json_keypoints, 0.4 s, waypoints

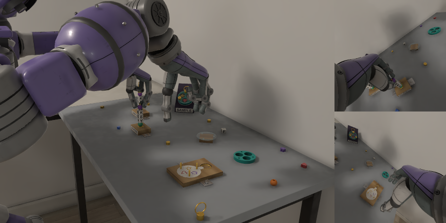R 442 -362 981, 1 0 -100, 99 13 1, 71, tips 15 3 126, 24 89 126, 6 90 126, -10 40 66. L 482 -29 894, 0 0 -100, -100 -1 0, 10, tips 14 -32 125, 24 -58 126, 6 -56 126, -10 -42 58. Base. Camera 98 -922 1214, 45 83 -34, 88 -47 0
{"right": {"points": [441.0, -361.7, 1100.8, 396.6, -368.0, 980.5, 486.8, -356.2, 981.0], "thumb": [14.9, 3.4, 125.6], "index": [24.0, 88.7, 125.6], "middle": [6.2, 90.1, 125.6], "ring": [-9.9, 40.4, 65.8]}, "left": {"points": [481.8, -28.3, 1014.0, 467.1, -28.7, 894.0, 496.9, -28.5, 894.0], "thumb": [14.2, -32.4, 125.2], "index": [23.8, -58.4, 126.1], "middle": [6.0, -55.9, 125.5], "ring": [-9.9, -41.8, 58.2]}, "base": [0.0, 0.0, 0.000]}

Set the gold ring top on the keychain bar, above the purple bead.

{"right": {"points": [431.0, -394.7, 1077.8, 400.0, -389.6, 957.7, 463.2, -400.4, 958.0], "thumb": [14.9, 15.5, 124.6], "index": [23.8, 74.2, 125.7], "middle": [6.2, 74.2, 125.6], "ring": [-9.9, 40.6, 65.7]}, "left": {"points": [476.6, 26.3, 1063.6, 448.4, 27.9, 943.6, 504.9, 24.6, 943.6], "thumb": [15.1, -21.5, 124.7], "index": [23.7, -72.9, 125.0], "middle": [6.0, -72.2, 125.4], "ring": [-9.9, -40.7, 63.9]}}
